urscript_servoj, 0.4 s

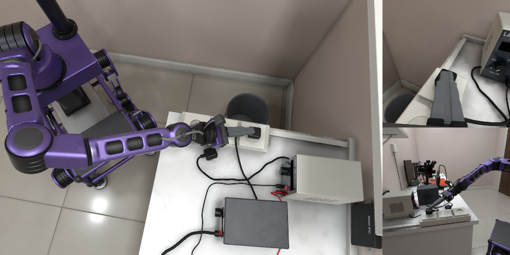R joints -163 -77 -110 95 -148 7 -108, 590 436 95, 37 84 -39, 91 -40 1, 0. Torso joints 20. Camera 707 129 934, -26 19 -95, 58 82 0
servoj([-2.8397, -1.3436, -1.9268, 1.6530, -2.5750, 0.1173, -1.8875])
rq_move(255)
set_torso([0.020])

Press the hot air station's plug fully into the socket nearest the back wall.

servoj([-2.8352, -1.3977, -1.9104, 1.6401, -2.5642, 0.1233, -1.9442])
set_torso([0.018])
